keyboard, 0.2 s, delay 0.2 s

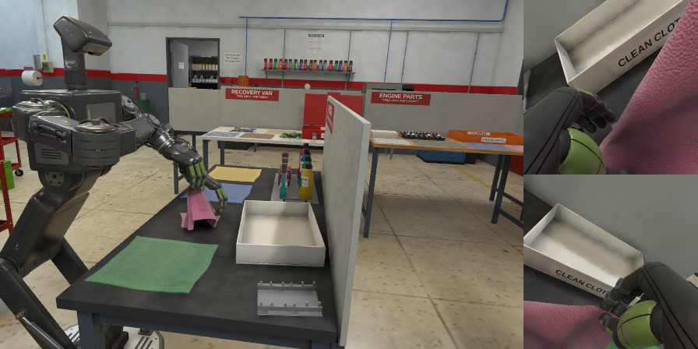R -197 317 1052, 17 98 5, 97 -16 -18, 0, tips 17 44 122, 22 59 125, 4 59 124, -12 54 121, -27 56 109. L -173 451 1203, 2 99 -17, -99 4 14, 62, tips 15 -8 125, 21 -85 125, 4 -85 126, -12 -85 122, -26 -83 111. Base. Camera 481, 1 25 97, 100 -4 0

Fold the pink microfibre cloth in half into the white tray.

L> x4 thumb 0 -4 0 index 0 2 0 middle 0 1 0 ring 0 2 0
